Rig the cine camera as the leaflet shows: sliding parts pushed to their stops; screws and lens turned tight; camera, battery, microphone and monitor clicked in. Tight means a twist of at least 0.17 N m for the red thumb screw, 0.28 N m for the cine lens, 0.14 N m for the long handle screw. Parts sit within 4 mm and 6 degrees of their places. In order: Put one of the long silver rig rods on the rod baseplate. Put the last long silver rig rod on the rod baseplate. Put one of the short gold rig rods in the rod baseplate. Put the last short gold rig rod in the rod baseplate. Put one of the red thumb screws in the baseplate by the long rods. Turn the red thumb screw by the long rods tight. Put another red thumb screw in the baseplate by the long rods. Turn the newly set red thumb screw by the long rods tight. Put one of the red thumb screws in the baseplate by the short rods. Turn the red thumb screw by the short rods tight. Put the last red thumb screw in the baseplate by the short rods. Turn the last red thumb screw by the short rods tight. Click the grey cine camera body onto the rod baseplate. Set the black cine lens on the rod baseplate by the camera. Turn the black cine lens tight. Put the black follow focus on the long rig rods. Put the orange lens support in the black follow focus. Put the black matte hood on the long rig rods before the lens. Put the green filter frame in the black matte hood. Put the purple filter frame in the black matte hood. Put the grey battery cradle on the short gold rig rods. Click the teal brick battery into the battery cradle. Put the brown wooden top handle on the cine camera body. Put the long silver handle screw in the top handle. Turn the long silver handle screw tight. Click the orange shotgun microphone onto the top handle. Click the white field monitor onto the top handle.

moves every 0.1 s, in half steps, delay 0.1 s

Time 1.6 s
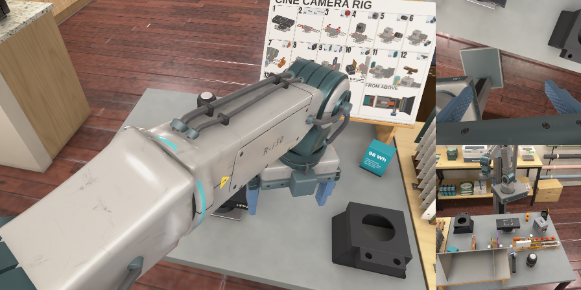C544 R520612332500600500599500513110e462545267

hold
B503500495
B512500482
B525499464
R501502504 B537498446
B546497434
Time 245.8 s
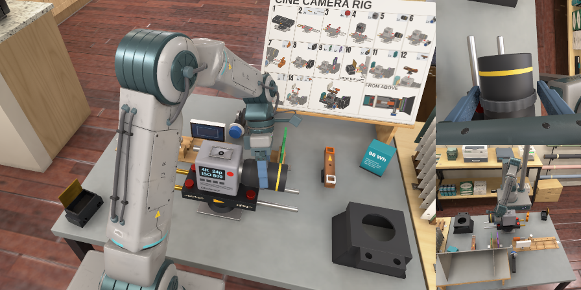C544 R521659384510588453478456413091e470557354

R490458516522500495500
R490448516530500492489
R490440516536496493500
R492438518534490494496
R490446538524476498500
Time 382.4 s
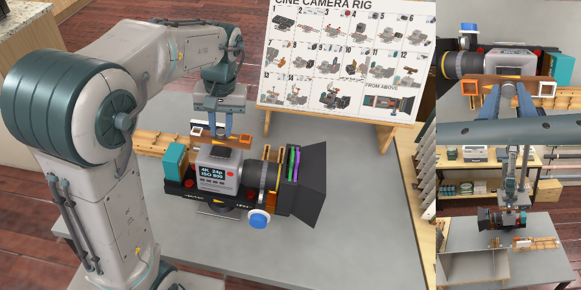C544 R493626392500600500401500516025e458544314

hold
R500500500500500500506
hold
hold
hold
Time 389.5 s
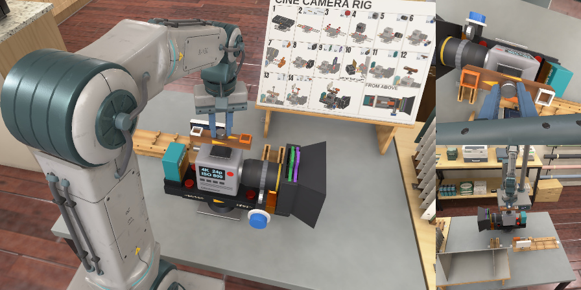C544 R493626392499600500400499503025e458544314

hold
hold
hold
R500500500500500500506
hold
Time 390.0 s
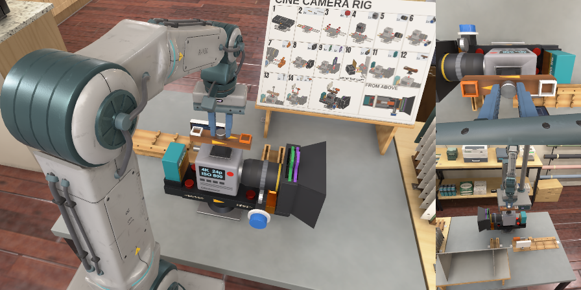C544 R493626392499600500401499516026e458544314

hold
hold
R500500500500486500500
R500500500500462500500
R500500500500432500500
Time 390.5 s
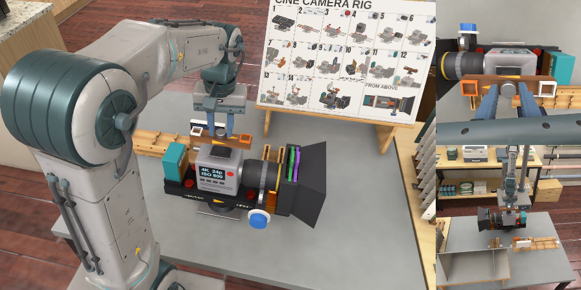C544 R493626392499600500400499506031e458544314

R500500500500406500500
R500500500500390500500
R500500500500384500500
R500500500500384500500
R500500500500384500500
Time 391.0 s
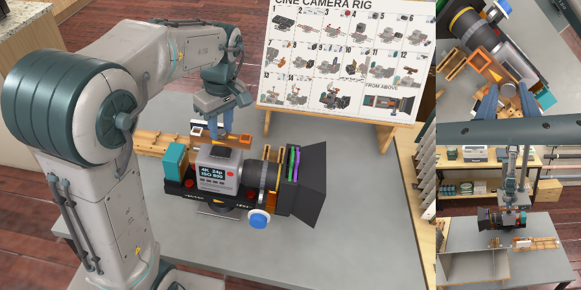C544 R493626392499600500435500424031e458544314

R500500500500384500500
R500500500500382500500
R500500500500382500500
R500500500500382500500
R500500500500384500500
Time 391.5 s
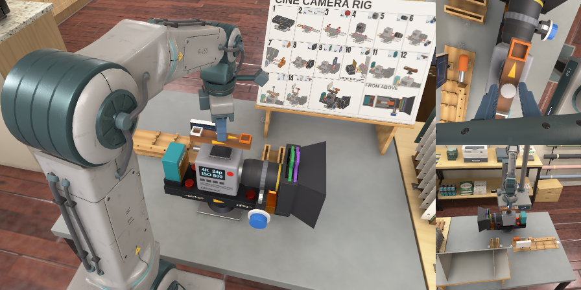C544 R493626393500600500530500405031e458544314

R500500500500384500500
R502500499500384500500
R502498499500382500500
R500498500500382500500
R500500500500384500500
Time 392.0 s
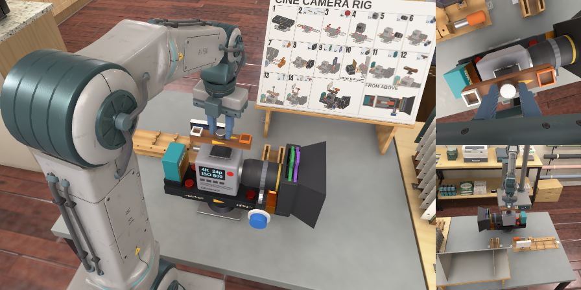C544 R493626392500600500597500476031e458544314

R500500500500384500500
R500500500500384500500
R500500500500382500500
R500500500500382500500
R500500500500394500500
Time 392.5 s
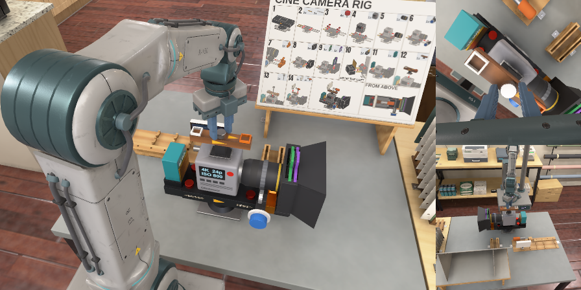C544 R493626392499600500572500570031e458544314

R500500500500414500500
R500500500500442500497
R500500500500472500496
hold
R500500500500500500497
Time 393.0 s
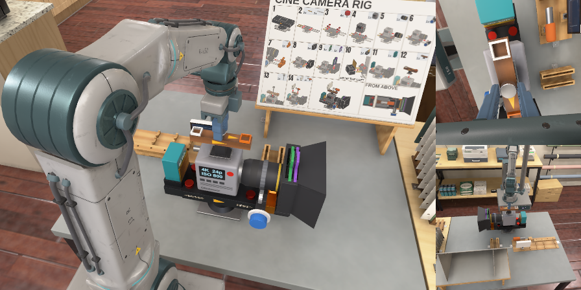C544 R493626392499600500535500594027e459544314

hold
hold
R500500500500514500500
R500500500500540500500
R500500500500572500500
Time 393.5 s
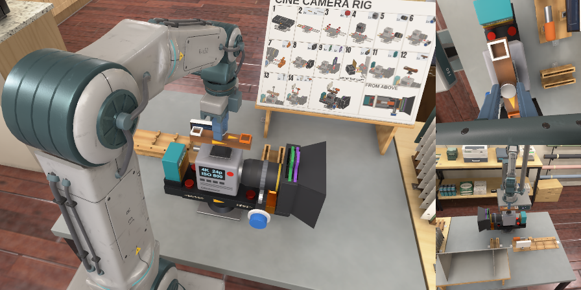C544 R493626393499600500545500589025e459544314

R500500500500600500500
R500500500500616500500
R500500500500622500500
R500500500500624500500
R500500500500624500500
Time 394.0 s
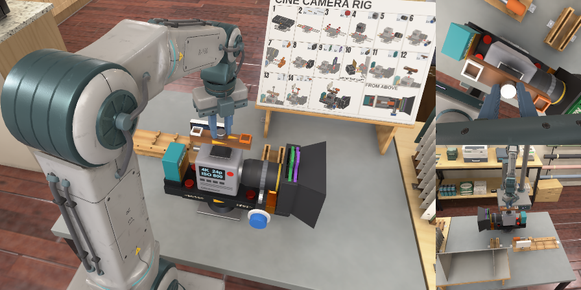C544 R493626393500600500599500513025e458544314

R500500500500624500500
R500500500500624500500
R500500500498624501500
R499500498498624501500
R499500498500612500500
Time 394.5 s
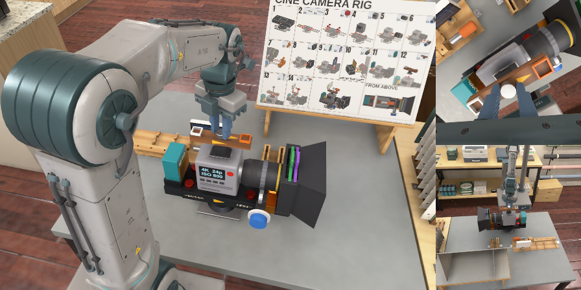C544 R493626393499600500559500419025e459544314

R500500500500592500500
R500500500500562500500
R500500500500530500500
hold
hold
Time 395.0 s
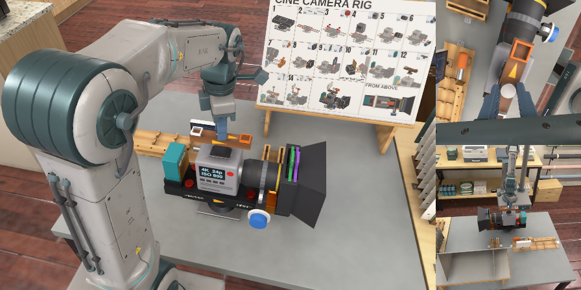C544 R493626392500600500516500401025e458544314

R500500500500500500490
R500500500500502500490
R500500500500514500490
R500500500500528500500
R500500500500536500500
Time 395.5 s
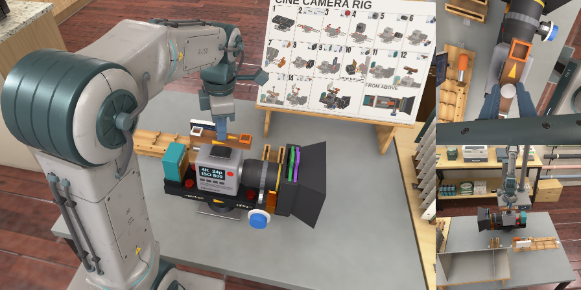C544 R493626392500600500507500400024e458544314

R500500500500538500500
R500500500500538500500
R500500500500538500500
R500500500500540500500
R500500500500540500500
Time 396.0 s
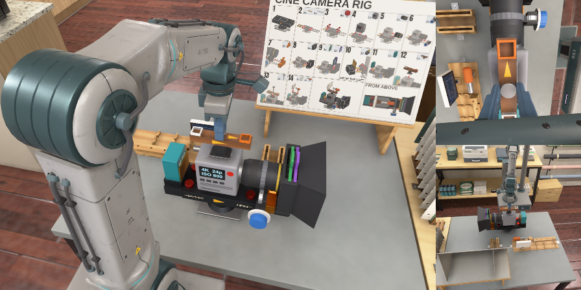C544 R493626392500600500475500403024e458544314

R500500500500540500500
R500500500500536500500
R500500500500524500500
hold
hold
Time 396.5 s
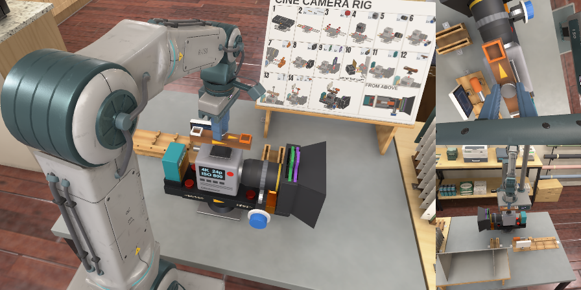C544 R493626393500600500453500412024e458544314

R500500500500518500500
R500500500500534500500
R500500500500542500500
R502500499500542500500
R500500500500530500500
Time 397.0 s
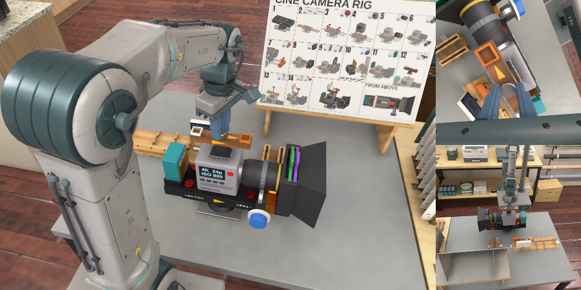C544 R493626393500600500433500426024e458544314

R500500500
hold
hold
R500500500500516500500
R500500500500534500500
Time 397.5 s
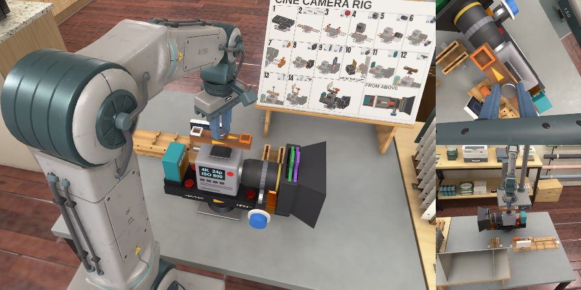C544 R493626392500600500427500432024e458544314

R500500500500544500500
R500500500500542500500
R500500500500528500500
hold
hold
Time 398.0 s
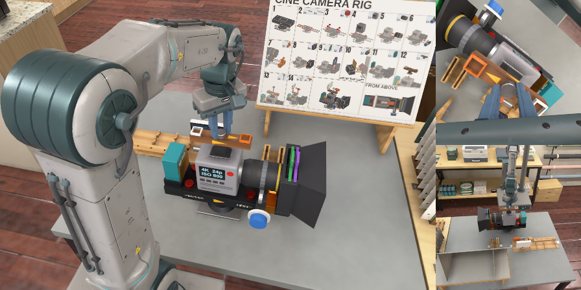C544 R493626393500600500411500454024e458544314

R500500500500502500513
hold
hold
hold
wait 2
R500500500500500500497
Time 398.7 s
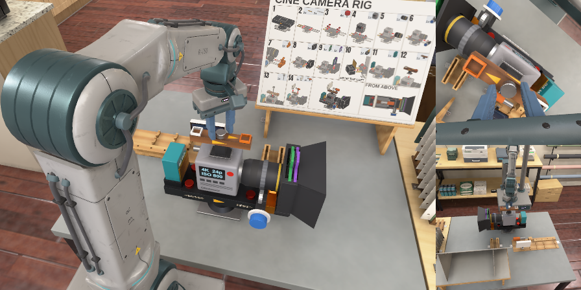C544 R493626393500600500411500454037e458544314

R500500500500500500496
hold
R500500500500500500497
hold
R500500500500500500497
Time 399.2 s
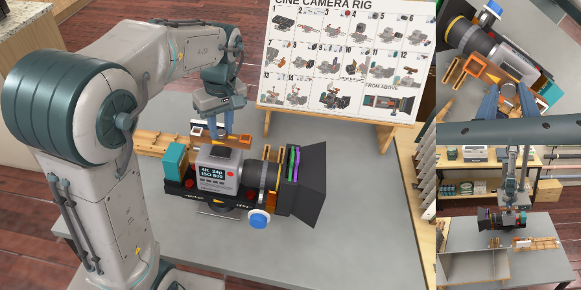C544 R493626393500600500411500454030e458544314

hold
R500500500500500500497
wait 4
R500500500500500500490
R500500500500502500490
R500500500500518500490
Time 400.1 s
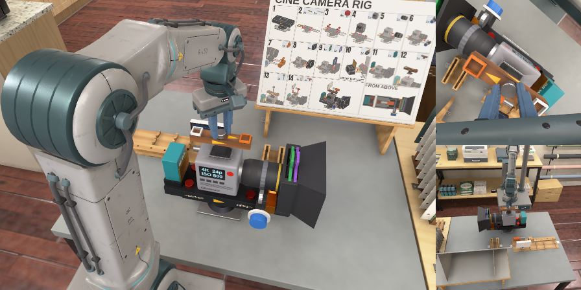C544 R493626393500600500411500454024e458544314

R500500500500536500500
R502500499500546500500
R502500499500546500500
R500500500500530500500
R500500500500514500500
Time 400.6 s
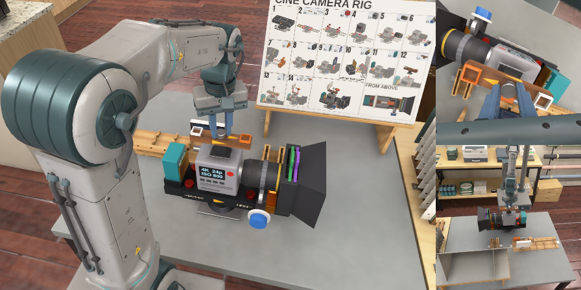C544 R493626392500600500402500482024e458544314

hold
hold
R500500500500520500500
R500500500500538500500
R500500500500548500500
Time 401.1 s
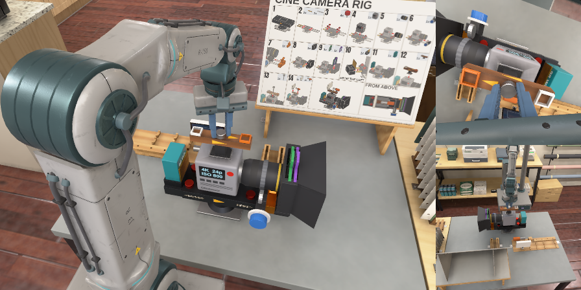C544 R493626392500600500400500492024e458544314

R500498500500544500500
R500498500500530500500
hold
hold
hold
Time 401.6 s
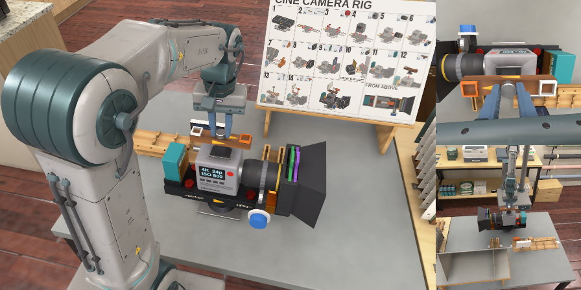C544 R493626393500600500401500517024e458544314

hold
hold
R498498501
hold
hold
R498498501500500500513
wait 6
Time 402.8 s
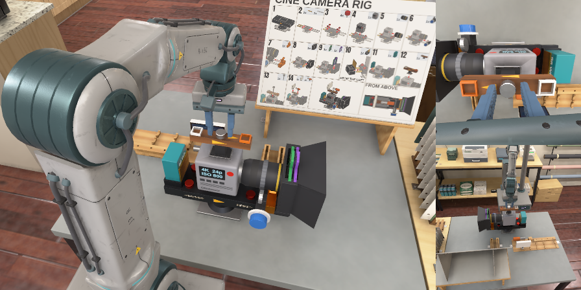C544 R492626393500600500401500517037e458544314

hold
R502502499
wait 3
R500484500
R500470503500498500500
R497458515500488500500
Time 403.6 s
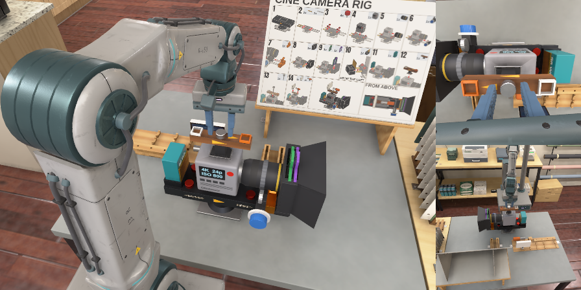C544 R493623393500600500401500516037e458544314

R493460532500476500504
R490482559500458500500
R487510577500442500504
R485544590498430501500
R483568591500426500506
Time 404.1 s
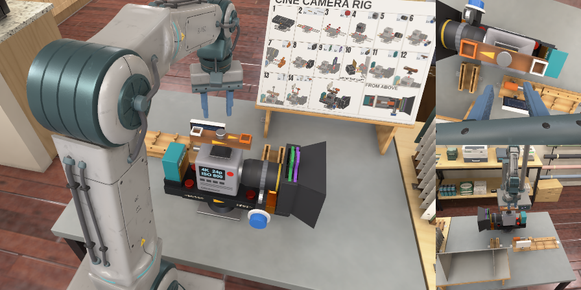C544 R490622407500600499403500477045e462546326

R482588587500424500500
R484600580503424500500
R486610573503426500500
R489616564503428500500
R492620552500434500500
